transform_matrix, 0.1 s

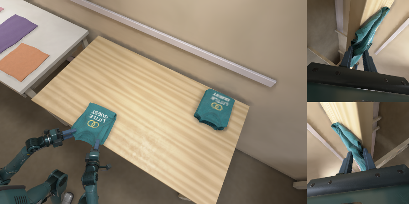R 482 -102 823, 78 49 -39, -44 -1 -90, 28. L 468 59 825, 79 -50 -36, 42 1 91, 27. Base. Camera 400 -482 1844, 42 20 -89, 48 -88 3
right matrix: 0.446 -0.438 0.780 0.482 -0.871 -0.013 0.491 -0.102 -0.205 -0.899 -0.387 0.823; gripper: 0.028
left matrix: 0.449 0.425 0.786 0.468 0.867 0.008 -0.499 0.059 -0.218 0.905 -0.365 0.825; gripper: 0.027
base: 0.000 0.000 0.000

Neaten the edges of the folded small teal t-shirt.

right matrix: 0.446 -0.438 0.781 0.485 -0.871 -0.012 0.491 -0.102 -0.206 -0.899 -0.387 0.826; gripper: 0.020
left matrix: 0.447 0.425 0.787 0.468 0.867 0.009 -0.498 0.059 -0.219 0.905 -0.364 0.831; gripper: 0.020
